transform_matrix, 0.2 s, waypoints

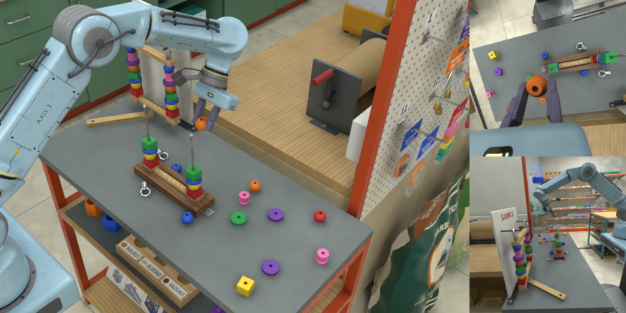R 581 -69 267, -50 -1 -87, 0 100 0, 30. Camera -66 -765 963, 57 51 -65, 68 -73 2
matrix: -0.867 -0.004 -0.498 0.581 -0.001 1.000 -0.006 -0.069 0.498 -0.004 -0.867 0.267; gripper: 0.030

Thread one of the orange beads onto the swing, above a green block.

matrix: -0.867 -0.004 -0.497 0.576 -0.002 1.000 -0.006 -0.062 0.497 -0.004 -0.867 0.266; gripper: 0.000
